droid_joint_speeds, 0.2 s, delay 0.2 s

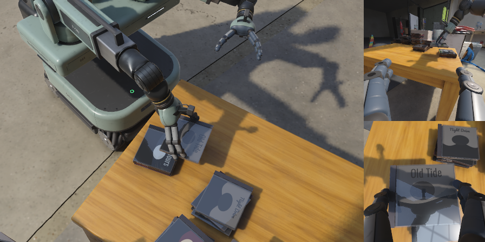R joints 7 100 86 13 -73 57, 661 -189 98, 48 16 -86, 41 -91 6, 126, tips 0 -78 144, 12 65 147, -12 75 146. L joints 32 76 12 87 -87 -14, 541 188 99, 55 -83 -7, -83 -55 -1, 126, tips 0 75 145, 12 -74 147, -12 -74 147. Torso joints 210. Camera 1059 -648 1114, -37 40 -84, 70 71 3

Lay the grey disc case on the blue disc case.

[0.15, -0.17, -0.051, 0.10, 0.13, -0.25, 0.08, 0.000, 0.000, 0.000, 0.000, 0.000, 0.000, 0.000, -0.005, 0.000, 0.00, 0.00, 0.000, 0.00, 0.00, 0.00, 0.00, 0.000, 0.000, 0.000, 0.000, 0.000, 0.000, 0.000, 0.000, 0.000, 0.000]
